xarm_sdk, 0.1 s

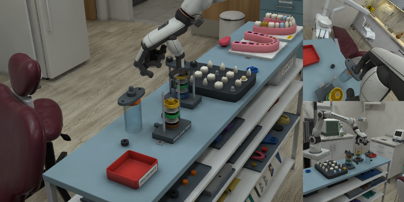R 731 7 203, 0 4 -100, 100 8 0, 29, tips 22 30 160, 24 98 157, 9 62 105, -14 57 94, -30 56 84. Base. Camera 558 1311 802, 14 -88 -46, -99 -13 -5
arm.set_servo_cartesian([731.0, 6.8, 202.5, -180.0, -2.3, 94.9])
arm.set_gripper_position(181)
arm.move_thumb(22.1, 29.7, 160.0)
arm.move_index(23.7, 98.2, 156.8)
arm.move_middle(8.7, 61.9, 105.4)
arm.move_ring(-13.9, 57.1, 93.5)
arm.move_little(-29.9, 55.8, 84.3)
base.move(0.0, 0.0, 0.0)

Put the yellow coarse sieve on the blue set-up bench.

arm.set_servo_cartesian([715.0, 7.9, 193.5, -179.8, -2.8, 99.3])
arm.set_gripper_position(108)
arm.move_thumb(24.1, 40.7, 155.0)
arm.move_index(23.7, 92.2, 156.8)
arm.move_middle(9.1, 62.1, 105.4)
arm.move_ring(-13.8, 56.5, 93.1)
arm.move_little(-29.7, 56.2, 84.3)
base.move(0.1, 0.0, 0.0)
